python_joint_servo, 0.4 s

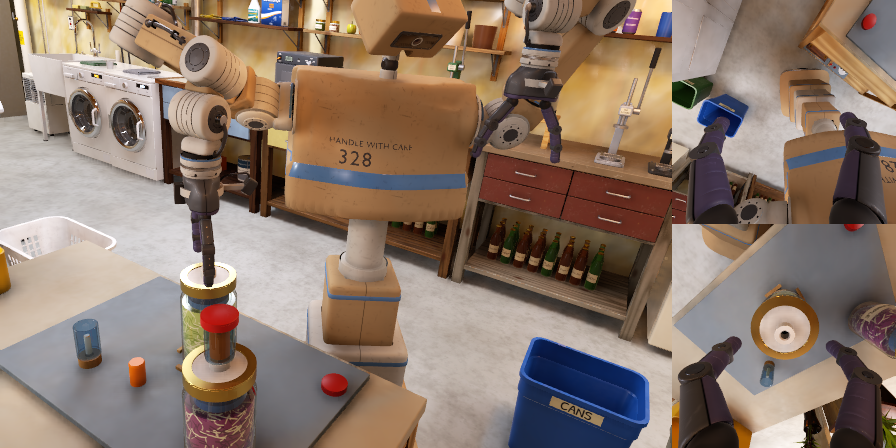R joints 130 41 -126 104 -75 26 129, 390 -335 1050, 0 0 -100, 95 32 0, 101, tips 0 -59 146, 0 59 147. L joints 161 23 -115 109 -77 62 -101, 282 201 1240, 0 0 -100, 0 -100 0, 126, tips 0 75 146, 0 -74 147. Torso joints 533. Base. Camera 1100 -199 1429, -92 10 -39, 7 99 9
right.servo_j([2.277, 0.711, -2.204, 1.815, -1.303, 0.449, 2.251])
right.gripper.move(0.101)
right.move_thumb(0.000, -0.059, 0.146)
right.move_index(0.000, 0.059, 0.147)
left.servo_j([2.816, 0.394, -2.009, 1.902, -1.338, 1.084, -1.765])
left.gripper.move(0.126)
left.move_thumb(0.000, 0.075, 0.146)
left.move_index(0.000, -0.074, 0.147)
torso.move(0.533)
base.move(0.000, 0.000, 0.000)

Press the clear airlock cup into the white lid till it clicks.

right.servo_j([2.331, 0.789, -2.369, 1.657, -1.312, 0.478, 1.881])
right.gripper.move(0.072)
right.move_thumb(0.000, -0.046, 0.146)
right.move_index(0.000, 0.041, 0.147)
left.servo_j([2.815, 0.394, -2.009, 1.902, -1.338, 1.083, -1.765])
